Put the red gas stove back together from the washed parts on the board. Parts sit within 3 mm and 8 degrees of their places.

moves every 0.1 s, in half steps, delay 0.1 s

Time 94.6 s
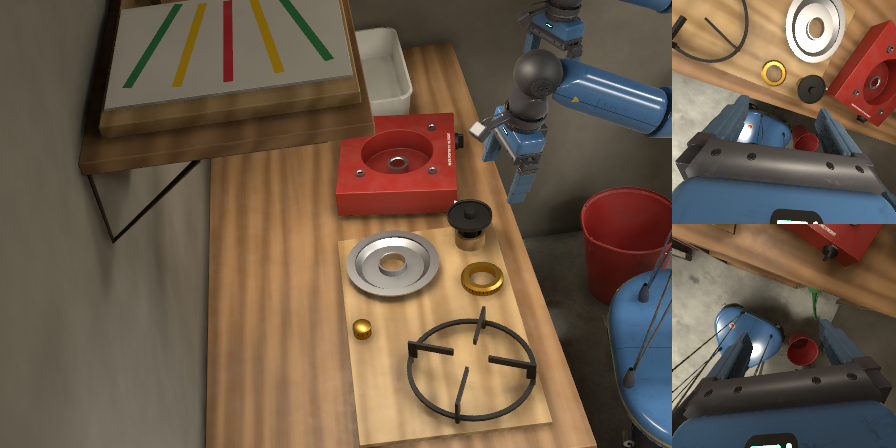C542 R577767648483598495444495583094e661735665 L543759559479597510470484594094e630731557

hold
B502502503
B507508510
B514517520
B520525530
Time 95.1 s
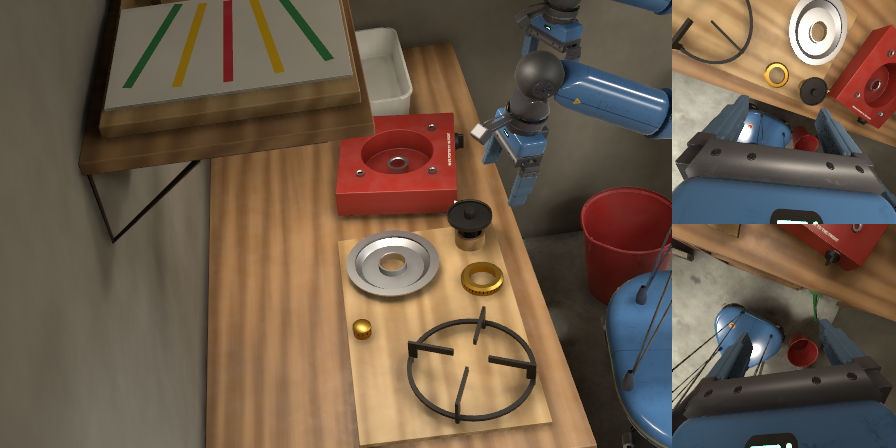C542 R575767645483598494443495582094e659735664 L542759555479597509468484594094e629731555

B525531538
B528536543
B531539547
B531540549
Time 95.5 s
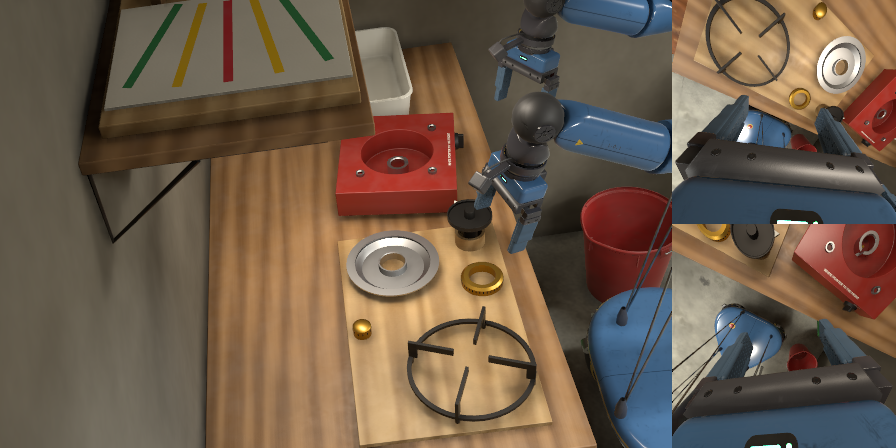C542 R558768617484598492433495574094e642735649 L537760524478597507457484589094e624731538

B530540548
B528537545
B526532540
B521526533
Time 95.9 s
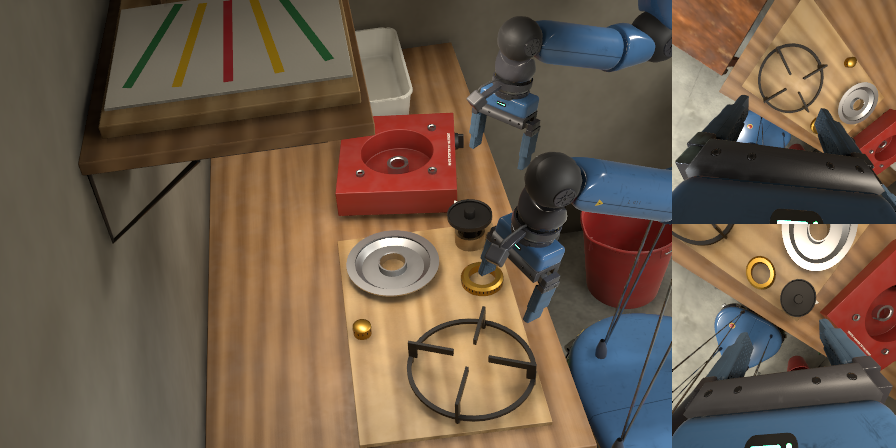C542 R544767582485598490423495564094e622735625 L537760487477597504445484582094e621731513

B516520525
B510512515
hold
hold
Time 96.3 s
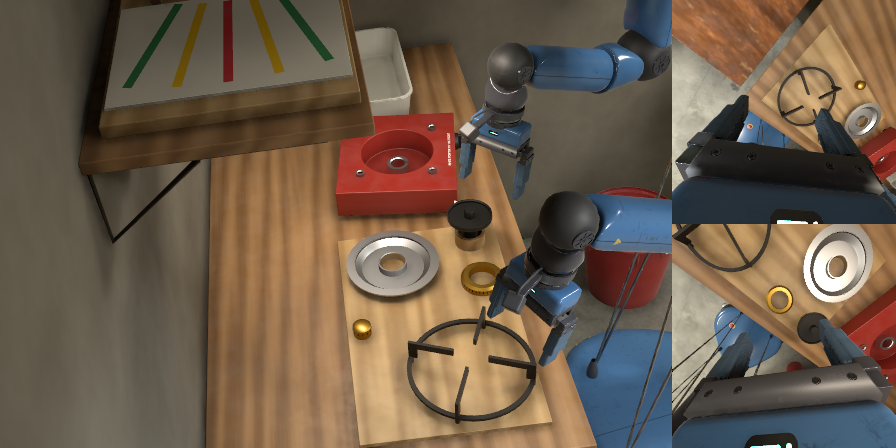C542 R539768565486599490419495558094e613735612 L538760470477597503440483578094e620731500

hold
hold
hold
hold
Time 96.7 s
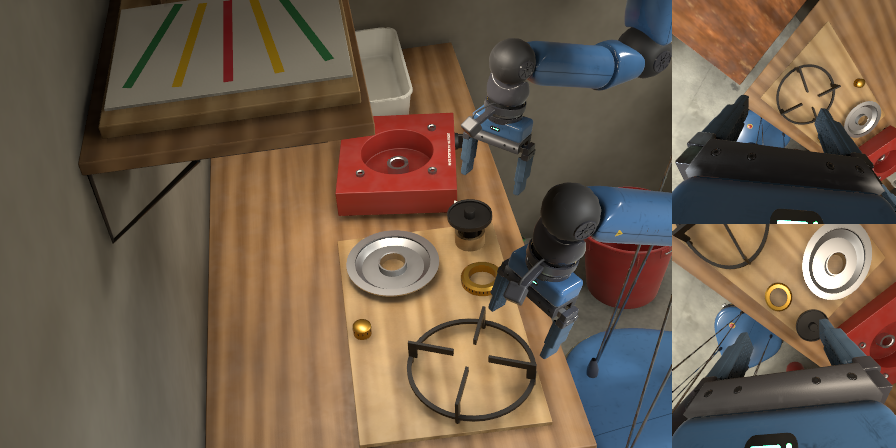C542 R540767568486598489419495559094e613735612 L539759473477597502440484578094e621731500

R486502497 L499502496 B500500500
R471502504498502502494
R449504510490504508500
R428506512483506515489
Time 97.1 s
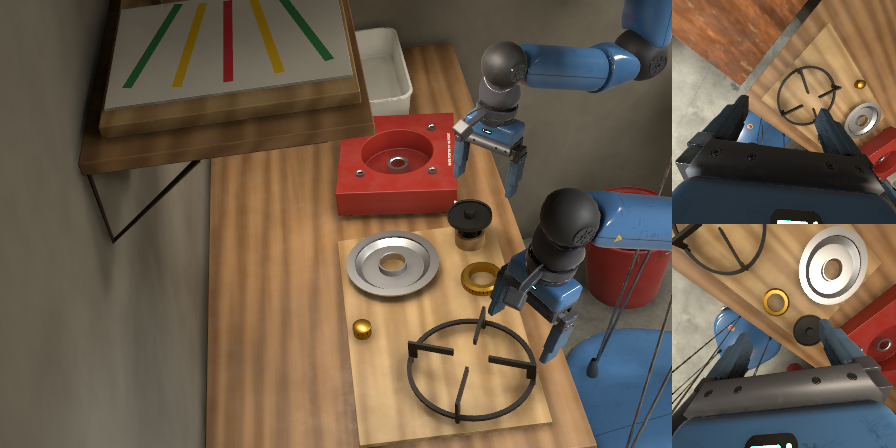C542 R535768568485598488420495560094e611735612 L538760472477597503440484578094e621731500

R416506510478510518500
R415508506476512520485
R415508506474510519500
R415508506473510521482
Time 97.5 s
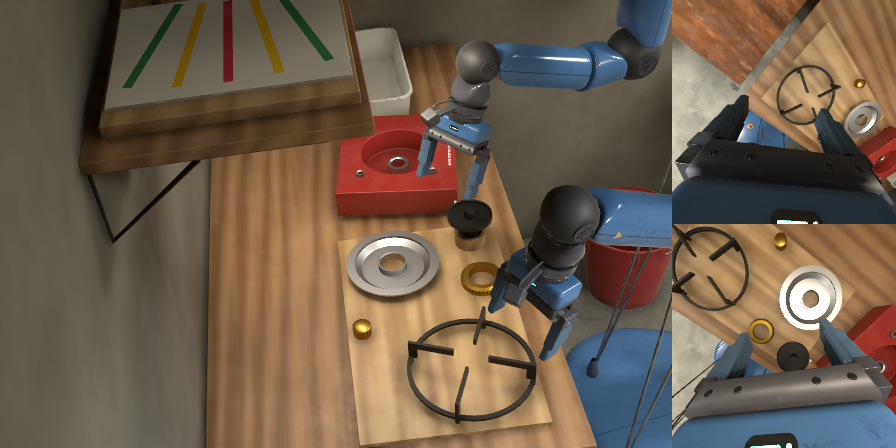C542 R517770570470592473425495566093e608734612 L538759472477597502440484578094e621731500

R419510508473510521500
R423514509474510519500
R431518507479508514500
R444520505484506509500
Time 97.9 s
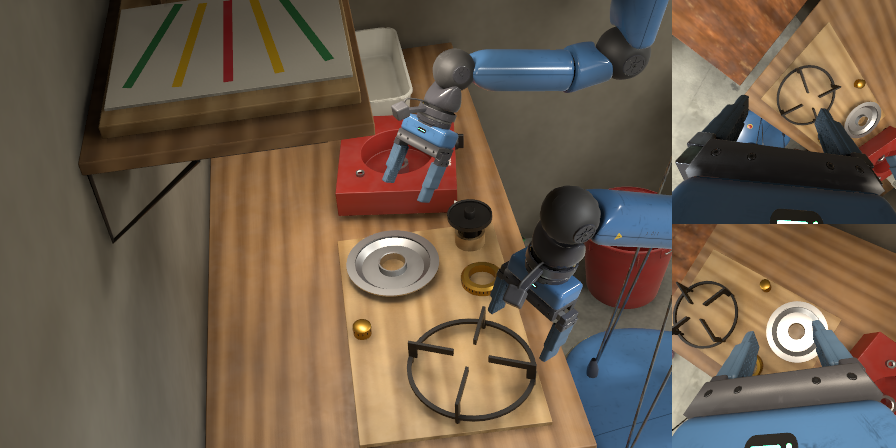C542 R499773572456580459431498572076e603734612 L538759472477597502440484578094e621731500

R465520503491504506500
R483518503
hold
hold
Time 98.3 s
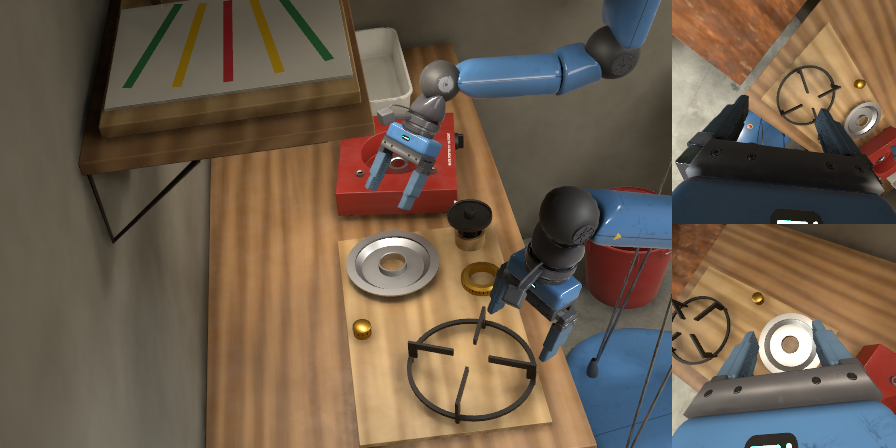C542 R492777573452576456432500573076e599733612 L538760472477597502440484578094e621731500

hold
hold
hold
R500502498
R500508500e498508500 L500508500e500508500
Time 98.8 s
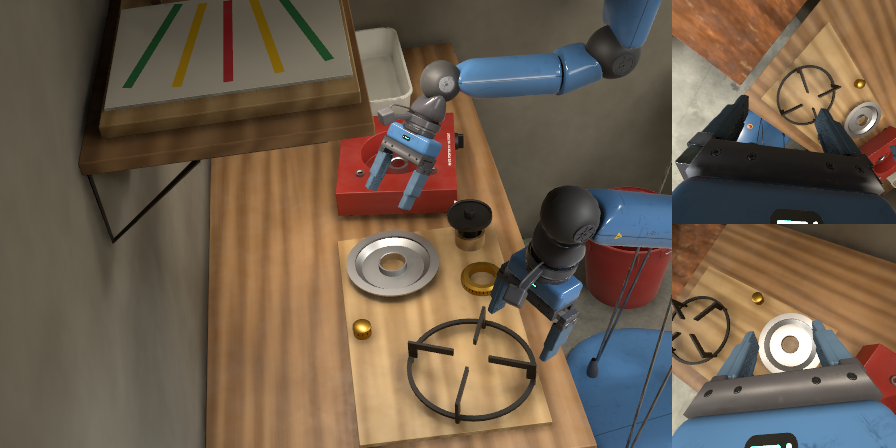C542 R492777573452576456432500574076e599733612 L538759472477597502440484578094e621731500

R500520500e498520500 L500520500e500522500
R500534500e500534500 L502534500e500534500
R500544500e500540500 L500544500e502540500
R500550500e500540500 L500552500e504542501
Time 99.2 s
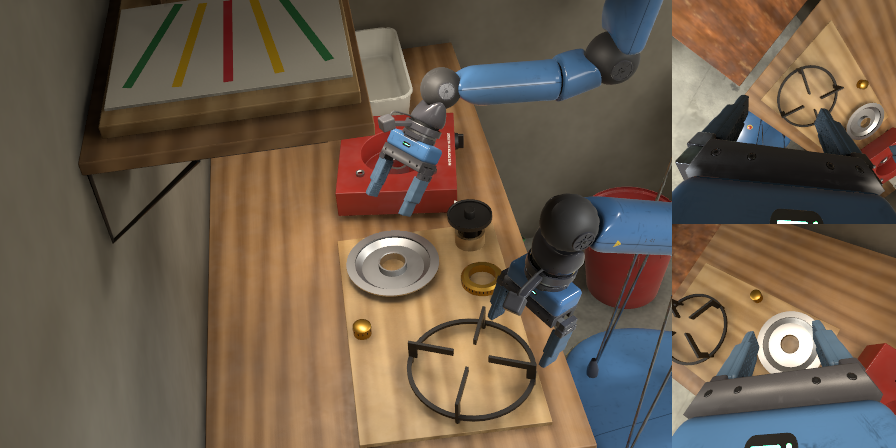C542 R492782573452576456432500574076e599737612 L538764472477597502440484578094e621735500

R500546500e500540500 L500546500e502540500
R500538500e500540500 L500538500e500540500
R502538500e500540500 L500538500e500540500
R502538500e500540500 L500538500e500540500
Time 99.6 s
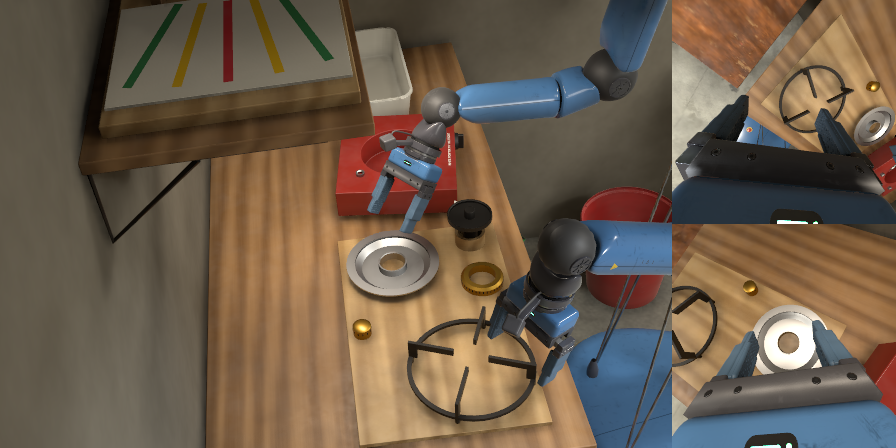C542 R492792573452576456432500573076e599746612 L538775472477597502440484578094e621744500

R500540500e500540500 L502538500e500540500
R500538500e498540500 L500538500e500540500
R500538500e500540500 L500538500e500540500
R500536500e500540500 L500536500e498540500
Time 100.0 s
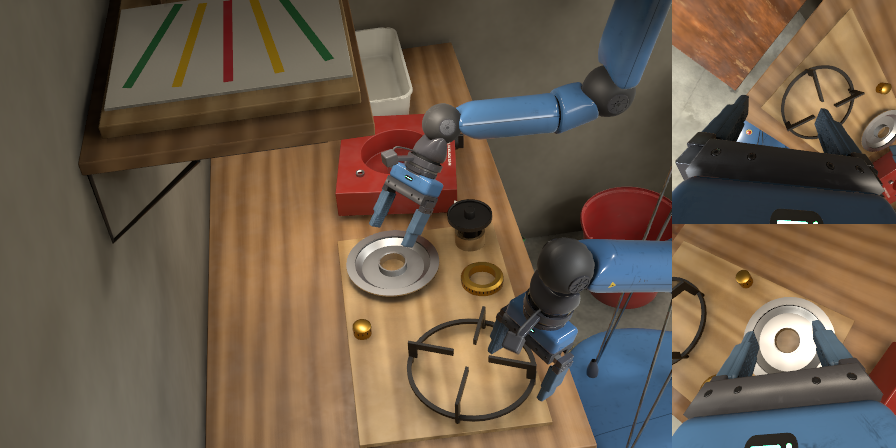C542 R492801573452576456432500573076e599755612 L538783472477597502440484578094e621753500

R500528500e500540500 L500528500e496540499
R500512500e500526500 L500512500e496524499
hold
hold
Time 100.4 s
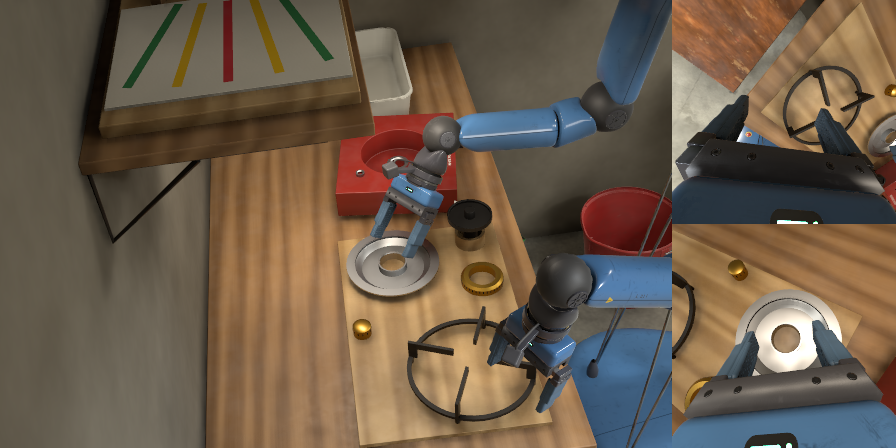C542 R492807573452576456432500574076e599763612 L538789472477597502440484578094e620761500

hold
hold
R497508495
R493518493
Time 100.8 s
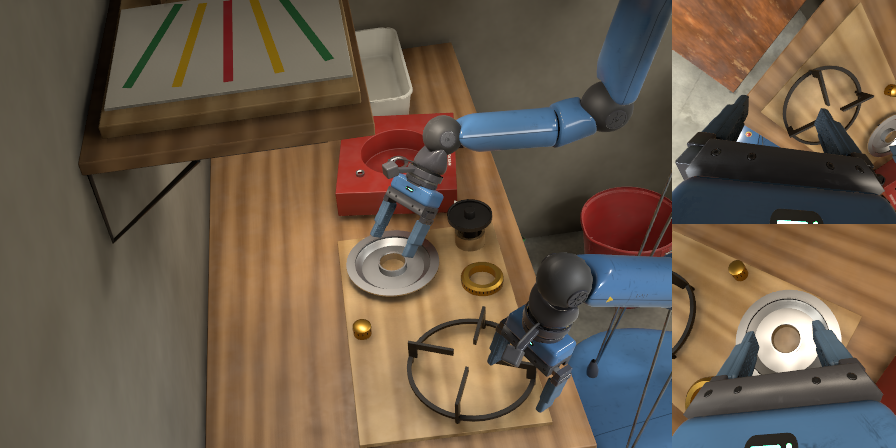C542 R492807573452576456432500574076e599763612 L538789472477597502440484578094e620761500

R494528491500498500500
R495534493
R499534496
R500528500
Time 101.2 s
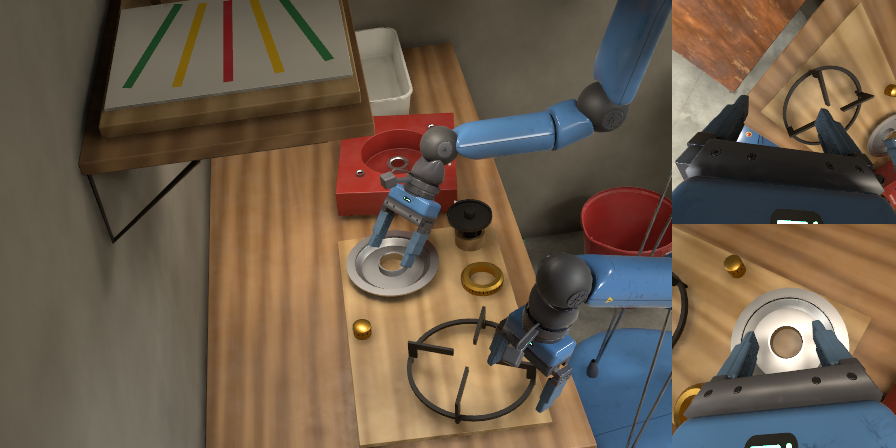C542 R491813571452576455432500573076e597762611 L538789472477597502440484578094e620761500

R500518500
R500510500
R500506500
hold
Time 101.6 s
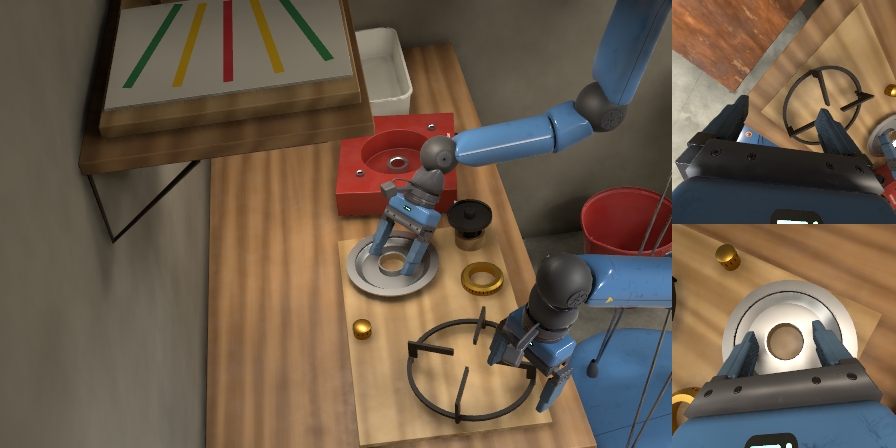C542 R491817571452576455432500573076e596762611 L538789472477597502440484578094e620761500

hold
R500498500500500500467
hold
hold
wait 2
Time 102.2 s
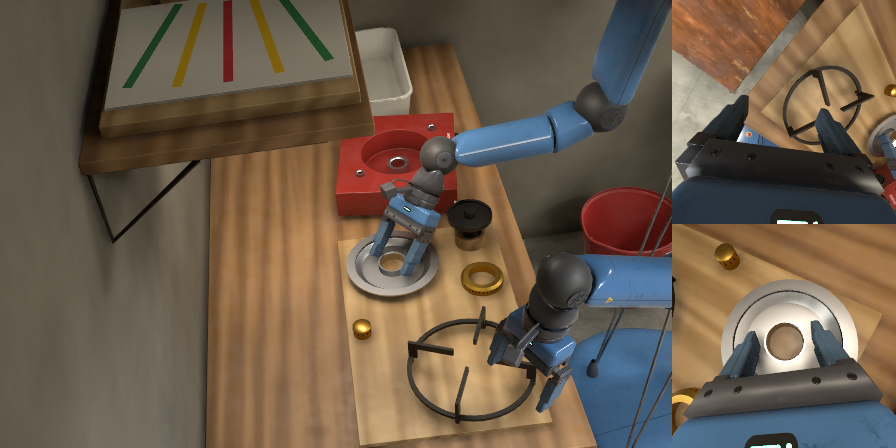C542 R490817571452576455432500573065e596762611 L538789472477597502440484578094e620761500

hold
hold
hold
R500488500
R502470502
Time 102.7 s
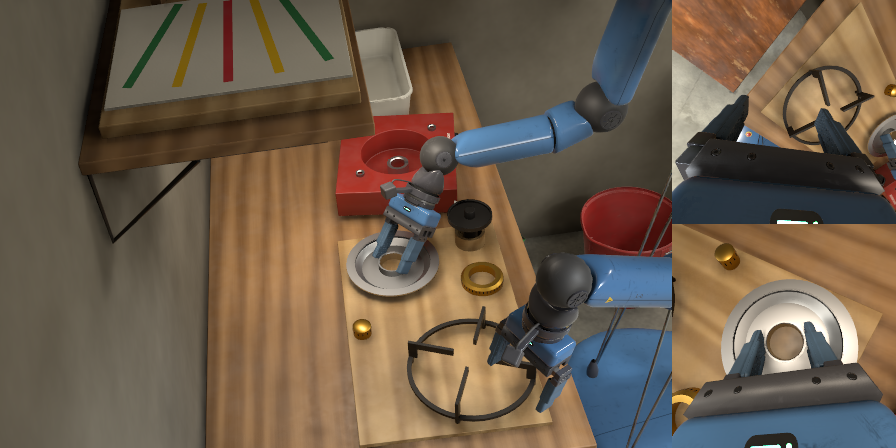C542 R491817571453576455432500573055e596762611 L538789472477597502440484578094e620761500

R502446509500502500500
R502426521498506500500
R502422543498510500500
R504430564500512500500
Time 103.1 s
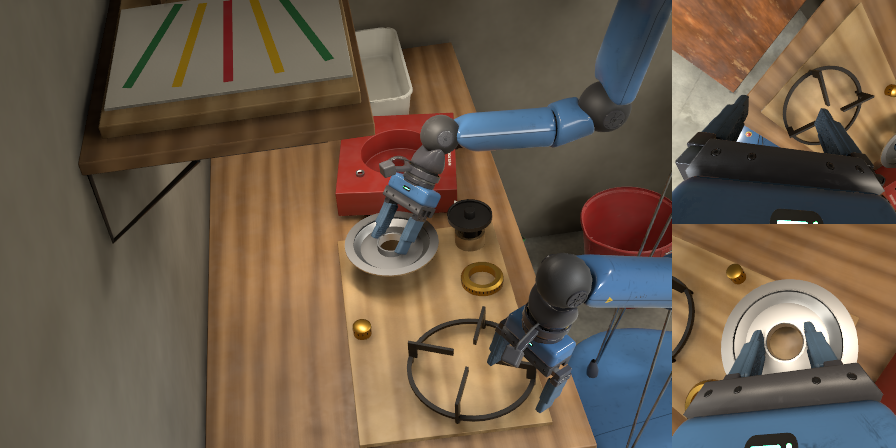C542 R491804574451576456434501575055e598763612 L538789472477597502440484578094e620761500

R506444581500516502500
R507460591500518500500
R505472597500518500500
R507482601502518500500
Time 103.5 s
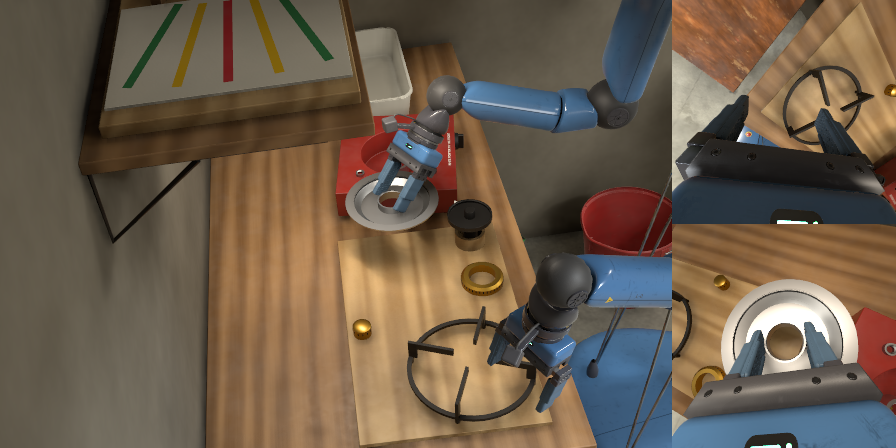C542 R492793593446575462444501583055e602763615 L538789472477597502440484578094e620761500

R508492602502518500500
R507496601500518500500
R507502601500518500500
R507508601500518500500
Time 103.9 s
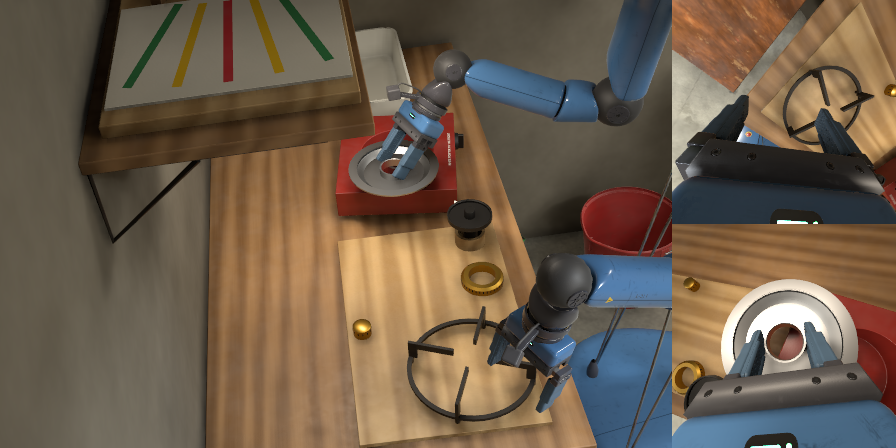C542 R494791615441575470455500589055e605764617 L538789472477597502440484578094e620761500

R507512599500516500500
R508516593502514500500
R507520579502510500500
R504520560500506500500
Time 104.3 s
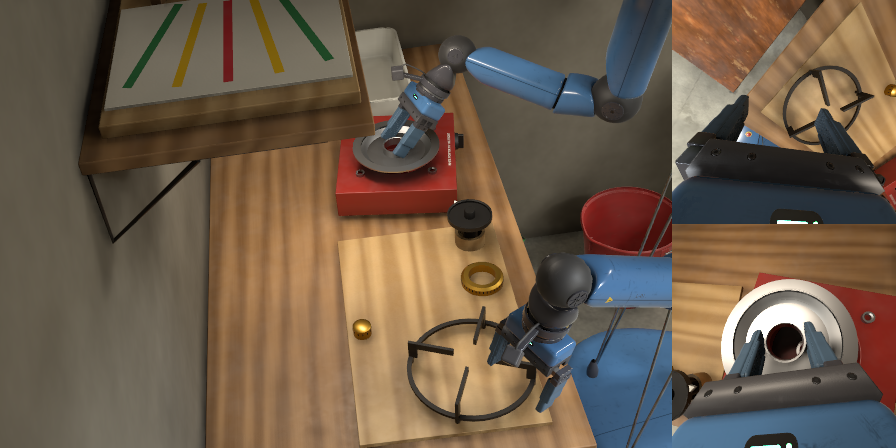C542 R496794636438575477466500594055e605764620 L538789472477597502440484578094e620761500

R504518540
R502514521
hold
hold
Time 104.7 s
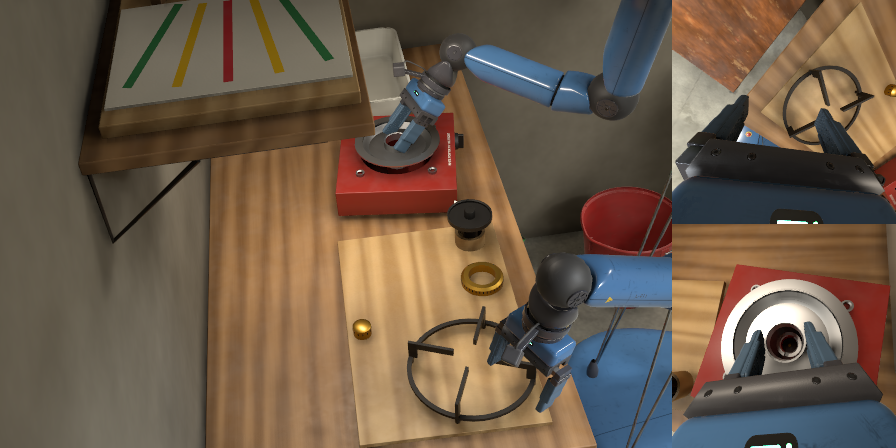C542 R497798644438575478467501595055e604764622 L538789472477597502440484578094e620761500

hold
R502500500
hold
R500506500
R498510500502500500500
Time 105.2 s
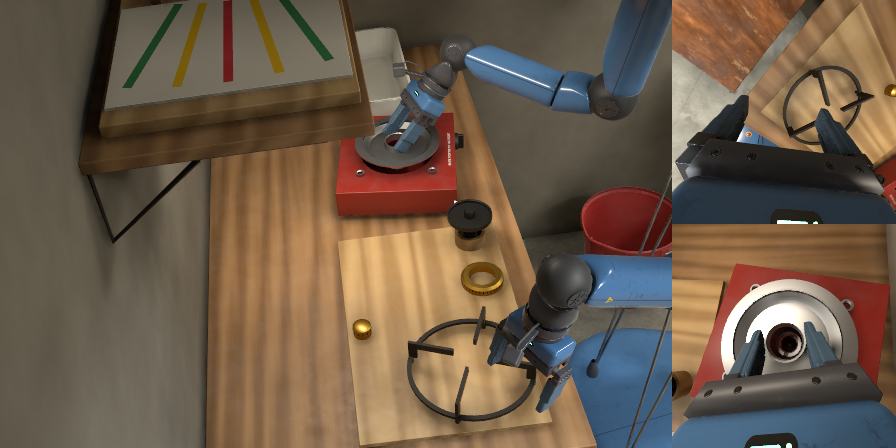C542 R497798644438575478467500595055e604764622 L538789472477597502440484578094e620761500

R498516500
R500520498
R500520498
R500516500
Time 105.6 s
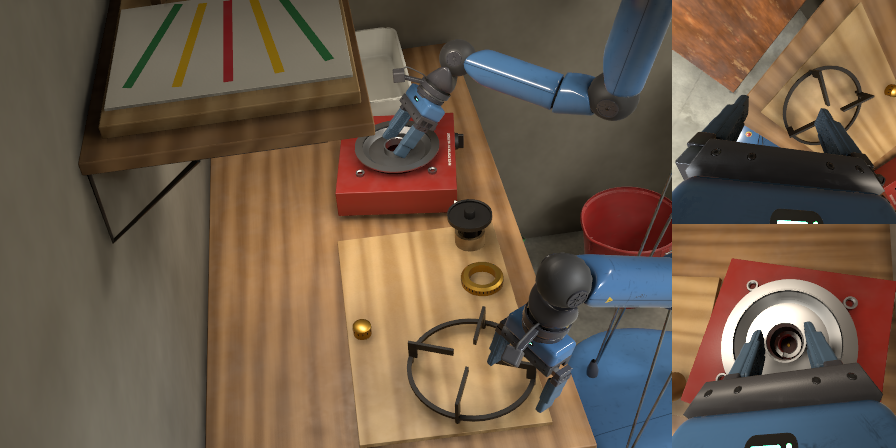C542 R496802644438575479467500595055e605764621 L538789472477597502440484578094e620761500

R500510502
R500506502
R500502500
hold
